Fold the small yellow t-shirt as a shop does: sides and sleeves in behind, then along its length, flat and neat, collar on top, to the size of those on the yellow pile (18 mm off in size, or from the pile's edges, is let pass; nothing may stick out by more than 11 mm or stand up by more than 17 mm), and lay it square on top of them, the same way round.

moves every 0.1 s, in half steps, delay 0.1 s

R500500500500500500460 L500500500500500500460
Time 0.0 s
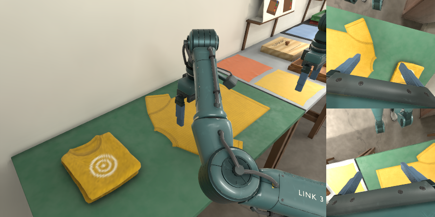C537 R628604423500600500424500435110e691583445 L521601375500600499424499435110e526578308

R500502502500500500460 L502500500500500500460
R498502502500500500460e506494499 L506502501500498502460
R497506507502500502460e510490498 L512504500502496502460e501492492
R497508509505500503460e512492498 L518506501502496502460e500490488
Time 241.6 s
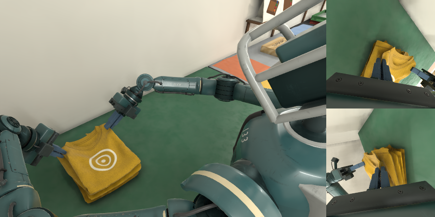C537 R446634400435561455550579536004e556608423 L414639371529587540551451570003e444598290

hold
hold
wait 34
R498500500 L500498502502500498500
R498500502 L498498502
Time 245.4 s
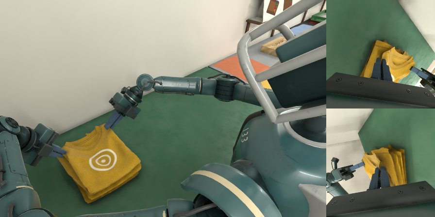C537 R446634400435561455550579536004e556608423 L414639371529587540551450570003e444598290

R496500503 L496500503502498498500
R495502505 L494498503504498497500
R493502505 L493498505504498497500
R493502505 L491498505504498497500
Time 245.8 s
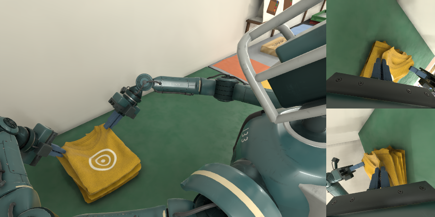C537 R445634400435561455550579536004e555608422 L413638372530585542550448570003e444598291

R493502507 L491498505505498495500
R493504507 L491498505505498495500
R493504507500502498500 L491500505506498497500
R493504505 L491502505504498497500
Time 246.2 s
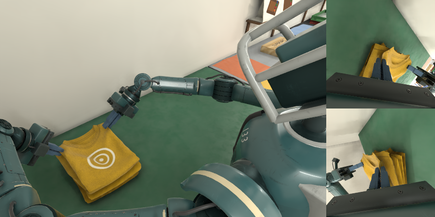C537 R443635402435561455550579536004e553608421 L411638373532583545547445569003e444599293

R493502505500500500500 L491502505504498497500
R493502505 L493502505504500497500
R495502505 L494502503504498497500
R497502505 L496500503
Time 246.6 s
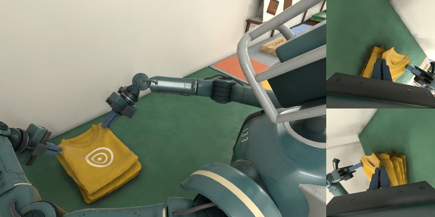C537 R442636403435561455550579535004e551607419 L410638374533581548546442567003e444600295

L496500503502500500500
R498500502
hold
hold
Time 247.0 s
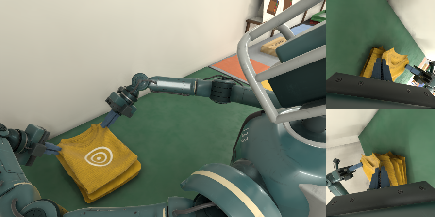C537 R441636403435561455550579535004e551607418 L409638374533581549545441567003e444600295

hold
R500502500 L500502500
R500504500 L498504498502498500500
R500506500 L496506499504496497500
R498508502 L496508501504496497500
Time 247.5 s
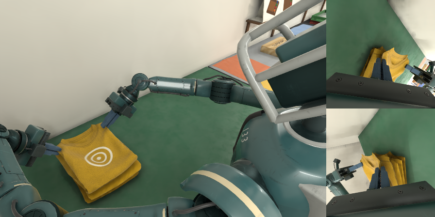C537 R441637403435561455550579535004e551608418 L409639374533580550543440567003e444600295

R498510502 L496510501504496497500
R500512502 L496512499506496497500
R500512500 L498512498506496497500
R500510502 L498510498504496497500
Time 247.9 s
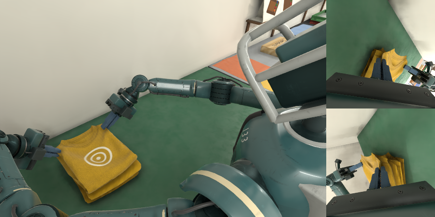C537 R441639404435561455550579535004e551609418 L408641374533578554541437566003e445602293

R500506500 L498508500
R500504502 L498506500502498500500
L500502500502498500500
hold
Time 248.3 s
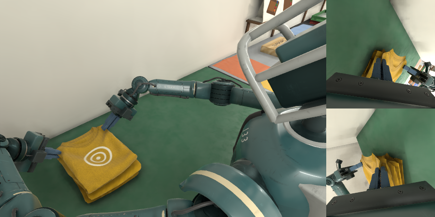C537 R441640404435561455550579535004e551609418 L408643374533577555539436566003e445603293

hold
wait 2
R500498500502500500514 L500498502500500500515
R500496500 L500496502500502500500
R500494500 L500496500
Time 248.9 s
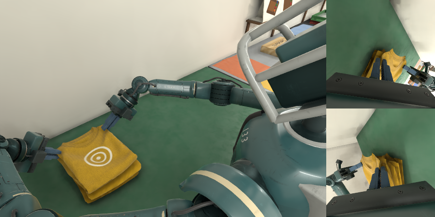C537 R441639404435562455550579536017e551609418 L408642374533577555540436566018e445603293

R502494500 L500496498
R504494501 L497496496
R507494505 L495494495
R511494508 L493494491
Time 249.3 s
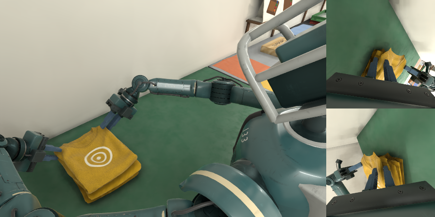C537 R442638404435562455550579536018e552608419 L408641374533577555540436566018e445602293

R518492511 L490492487
R520490511 L490488485
R518488509 L492486487
R511490504 L496490490
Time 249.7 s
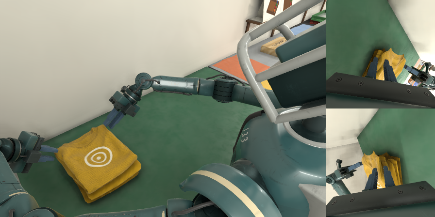C537 R445636406435562455550578536018e555608423 L406639371533577555540436566018e445601292

R504494501 L499496496500498500500
R502496498502496498500 L500496498498496500500
R504494497504494497500 L502496498498494500500
R504492497508492499500 L504492497496492503500
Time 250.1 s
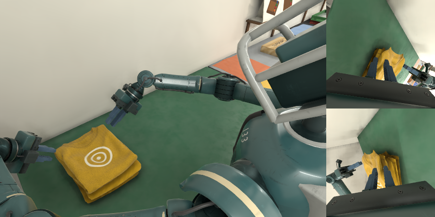C537 R446635407437563455551578537018e555607423 L405638370532577555539436567018e445601291

R506490499508490499500 L504490497496490503500
R506488497510488496500 L504488497494490503500
R508488497512486496500 L503488495494488503500
R509486493512484496500 L503484495492486503500
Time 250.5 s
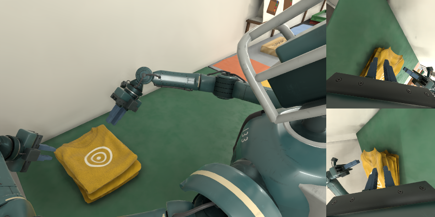C537 R448633406441567454549574546018e554604422 L406636370526580554535440572018e445600286

R509486495514482496500 L505482493490484504500e503484477
R509484495516482496500 L507482495490482504500e503482477
R511482494515480494500 L507482493491480505500e502482475
R511482492517478493500 L507482495491480505500
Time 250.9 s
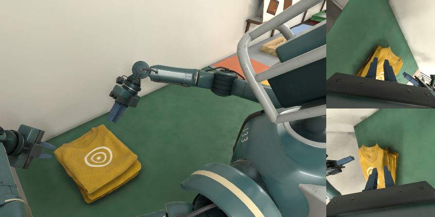C537 R450629405450573454544567560018e551598420 L407632368517584552527445579018e445596282

R511482492517478495500 L509480493491480505500
R511482490520476497500 L511480494488478504500
R513482490520474499500 L511480492488476504500
R510482488519472503500 L513482494488476502500
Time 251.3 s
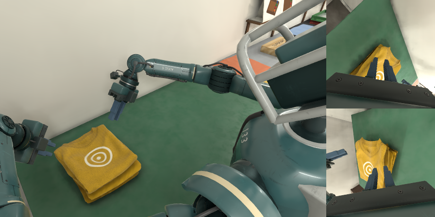C537 R452625403460581457534557575018e547593416 L409628367506588547515452587018e446594278

R508484489519472507500 L515482494486474500500
R508484485520470509500 L519484493486472500500
R510484484520468511500 L519486495486472500500
R507486483520468511500 L519486495486474498500
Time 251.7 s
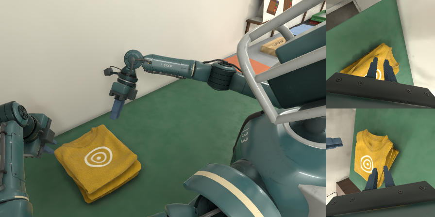C537 R454622400464585461513546588018e547590416 L413624365496592539498461592018e446591278

R507490483520468511500 L521486495486474498500
R507490481520470511500 L521490495486474500500
R505490481520470511500 L523490494486472500500
R505490481518470511500 L524490496486474500500
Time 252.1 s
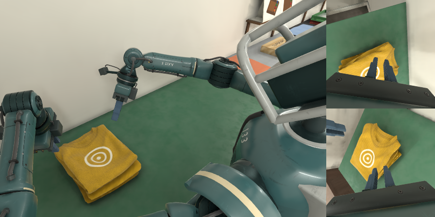C537 R456619396466587466489532594018e548588416 L417622364490596528480471593018e445589281

R505492481518470509500 L524490496486474500500
R505494481518472509500 L522492497486476500500
R505494481518474509500 L522494497488476498500
R503494481516476510500 L522494497488478500500
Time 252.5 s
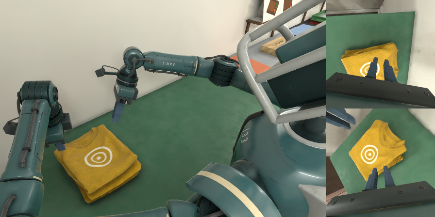C537 R457618392466589470466518592018e548586416 L422620364486598516462480590018e445587285

R503494483513476508500 L522494497488480500500
R503496483513476508500 L522494497490480500500
R504496485513478508500 L520496497492482499500
R502496486511482506500 L516496498492484499500
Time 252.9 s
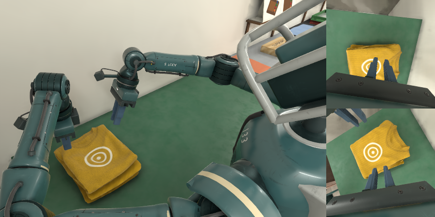C537 R457617388465590474450506586018e548585416 L427618363484599506448487585018e445586289

R502498488511484504500 L514496498492486499500e500486514
R502498488509486505500 L512496498492488499500
R500498490509488505500 L512498498494490501500
R501498494507490503500 L510498500496490501500
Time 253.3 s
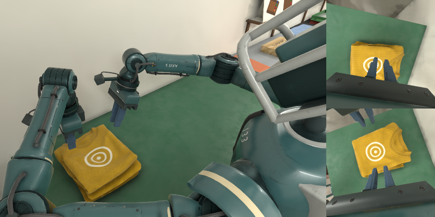C537 R458616386464590477440497580018e548584416 L430618362484599498440491580018e445584291

R501498494505492503500 L508498499498492500500
R501498496502494502500 L506498499498496498500
R500500498502498502500 L504498499498498498500
hold
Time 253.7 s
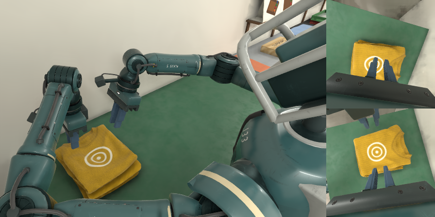C537 R458616384464591478436493577018e548584416 L431617362484599496436493577018e445583292

R500500500500500500500
hold
R500500500
R500500500500500500511 L500502500500500500511
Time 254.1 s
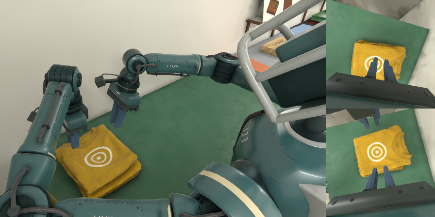C537 R458616384464591478436493577018e548584416 L431617362484599496436493577019e445583293

R502502500 L502502498
R504502497 L503502495
R505502493502498500500 L505502493500500502500
R508504489502498502500 L508502489502498502500
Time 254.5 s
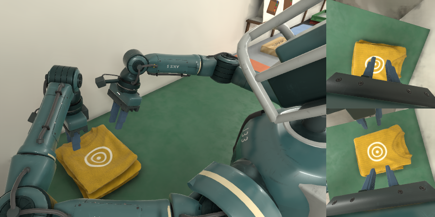C537 R459616384464591478436493576029e548584416 L432618361484599496436493577029e445584292

R510506484502498502500 L512504484502498502500
R513508482502500502500 L515506481502498502500
R515508477504498501500 L519508479502498502500
R517510477504498501500 L518508475504498501500
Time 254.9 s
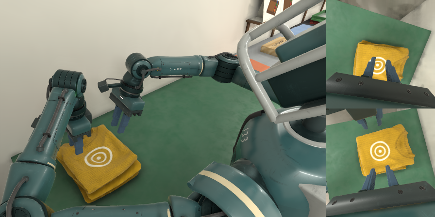C537 R462618379463591481435489575029e550584418 L436619357482598498435490575029e445585287

R516512475504498501500 L520510473505498503500
R518514475504498501500 L522514472505498503500
R518516473506498501500 L522516472505498503500
R516520475506498501500 L522518474504498501500
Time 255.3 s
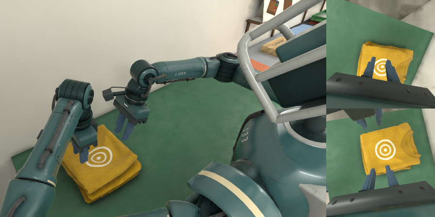C537 R465621375462591483435486574029e550584419 L440621352480598501434486574029e446587279

R516524475504498501500 L520522475504498501500
R517528479504498501500 L519528477504498501500
R513528482504498499500 L517530479502498502500
R512530484506498499500 L516532483502500502500
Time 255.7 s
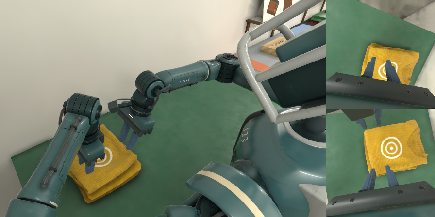C537 R468626370461591486434483573029e551586419 L444627347478598503434483573029e448589272

R510530484 L514532486502500502500
R510528486504500499500 L512532486504500501500
R508526489504500499500 L510528488
R506524489504500499500 L509526491502498500500
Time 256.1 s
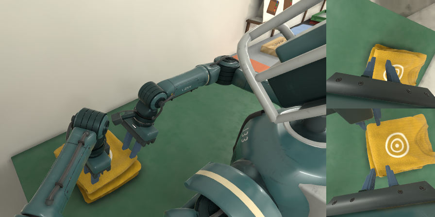C537 R470632367462592489433481572029e550587419 L446633344477597506434480572029e449591267

R505520493 L507520493502498502500
R505516495502500500500 L505518493
R504510497 L503512495
R502506498 L502508498
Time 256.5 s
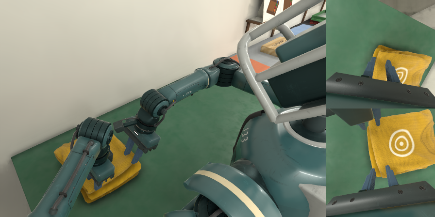C537 R471636366462592491433480572029e550588418 L448637343477597506433479571029e450592265

hold
hold
R500500500
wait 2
R498502500 L500502500
R498504502 L500504500
R498508502502500502500 L500508500
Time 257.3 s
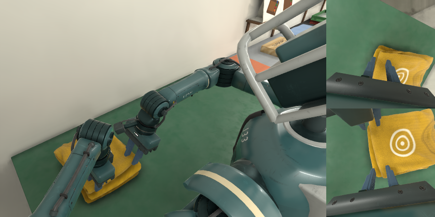C537 R471636366462592491433480572029e549589418 L448638342477597506433479571029e450592265

R497510505 L498510502
R496510503 L498512502
R496510503 L498512500502500500500
R498512502 L500512500
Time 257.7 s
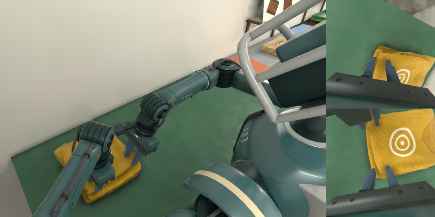C537 R470638366461592492433479572029e549590418 L448640343477597506433479571029e450593265

R498512500 L500510500
R498512502 L500510502
R498510500 L500510500
R500508500 L500508500
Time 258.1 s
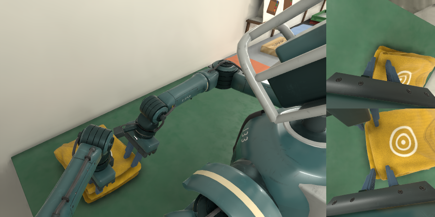C537 R470641367461592492433478572029e549591418 L448642343477597507433479571029e450594265

L498504500
hold
hold
hold
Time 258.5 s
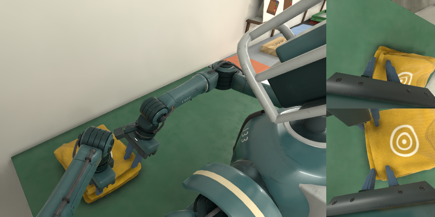C537 R470641367461592492434478572029e549591418 L447643343477597507433479571029e450594264

hold
R498502500 L500502500
hold
R500504500 L500504500
hold
R500502500 L500502500
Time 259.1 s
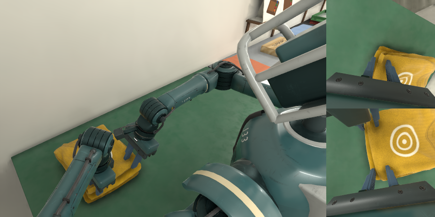C537 R470642367461592492434478572029e549592418 L447644343477597507433479571029e450594264

R498502500
hold
hold
R500500500500500500494 L500500500500500500494
R498500502 L496500503
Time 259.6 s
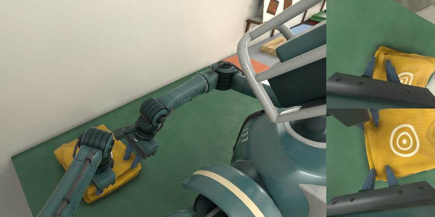C537 R469642367461592492434478572027e549592418 L447644343477597507433479571029e450594264

R495498505498498498494 L495500507498502498494
R493498507 L493498507498502498494
R493498507500500500494 L493498507500500500494
R495498505 L495498505500498500494
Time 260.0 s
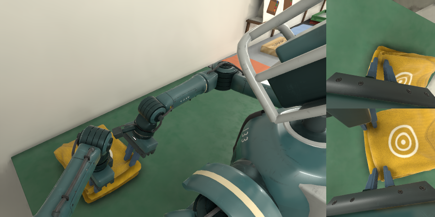C537 R468642368462592490433480571013e549592418 L446644344478597506434480572014e450594266

R495500505500500500496 L495500505500500500495
R497500505 L497500505500500500496
R498500502500500500497 L498500502500500500497
R498502502
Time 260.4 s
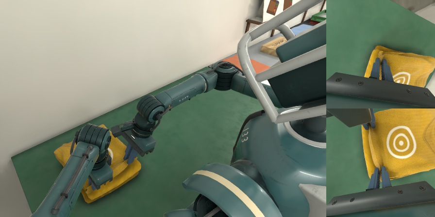C537 R468641369462592490433480571006e549592418 L446643345478597506433480572006e449594267

hold
hold
L498502500500500502497
hold
L500502500500500500504
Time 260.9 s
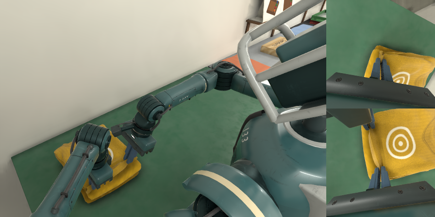C537 R467641369462592490433479571006e549592418 L445643345477597506434479572005e449594267

hold
hold
R500502500502502500500 L500500500
R502502500502502502500 L500500500502500502500
R504500497504502501500 L500498498505502503500
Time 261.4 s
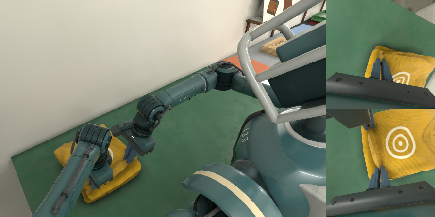C537 R468641369461592492434478572006e549591418 L446643345476597508434478572006e449594266

R504500497505502503500 L502498498505502503500
R505500493505502503500 L501498496505502503500
R505498493505502503500 L503498495505502505500
R507498493507504505500 L503496495507502505500
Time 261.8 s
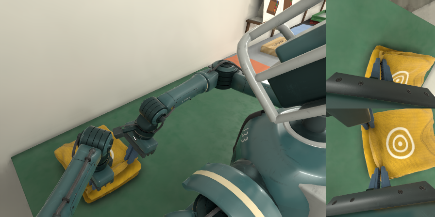C537 R468641368459591495435474572006e549590418 L446642344474596511436474572006e450594264

R507498491507504507500 L503498495507502505500
R507498491507502507500 L503500495507502507500
R507500491507502505500 L505500495507502507500
R507500493507502505500 L505500495507504505500
